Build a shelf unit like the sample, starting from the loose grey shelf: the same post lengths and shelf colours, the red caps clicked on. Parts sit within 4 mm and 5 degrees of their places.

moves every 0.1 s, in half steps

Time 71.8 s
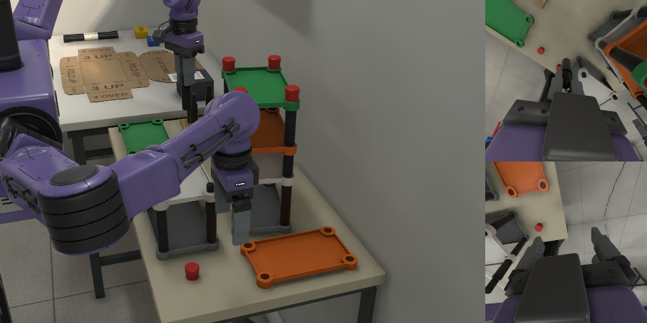C529 R496652464500600500531500405094e453595392 L466632589500600500570500428017e388561618

L506486359498476500500e545450425
L513486358498478500500e550456418
L521488357498478500500e555462413
L527490358498478500500e558470407
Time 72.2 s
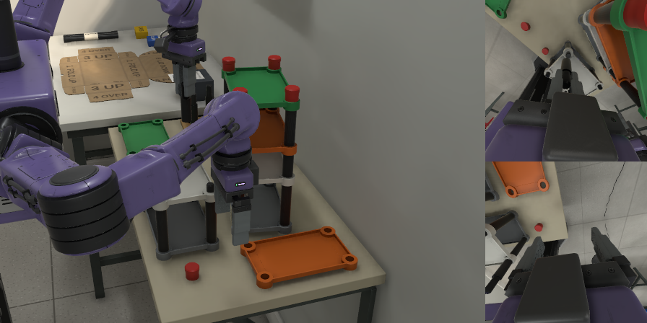C529 R496653464500600500531500405094e453595392 L468629563500600501580500440017e396553604

L531492359498478500500e561478404
L535494360498478500500e562486400
L540496361498478500500e562494398
L546500364498478500500e562504396
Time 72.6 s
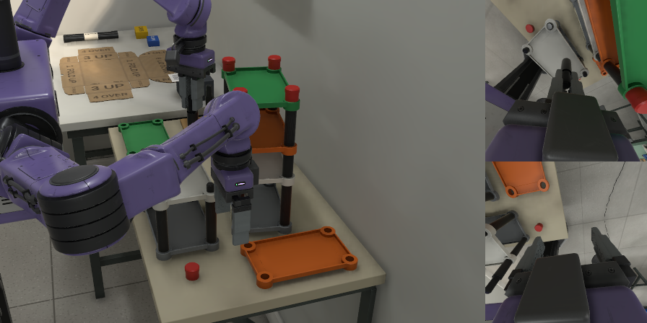C529 R496652464500600500531500405094e453595392 L474628539500600501587501451017e407549587

L549502369498480500500e560514395
L549506381496482499500e555522404
L544512398496486499500e548526417
L531530431498490500500e539526444
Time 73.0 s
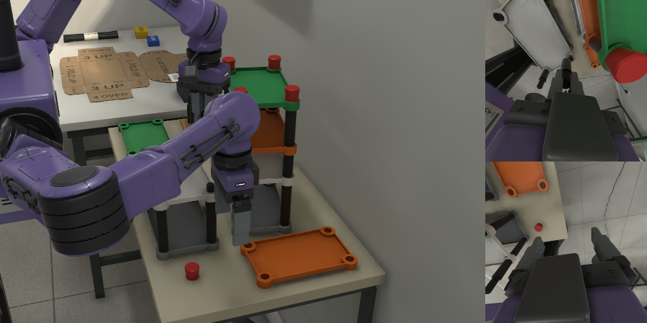C529 R496653464500600500531500405094e453595392 L482629520499600501592501460017e416552570

L518548461
L507558483
L503554496
L500536500
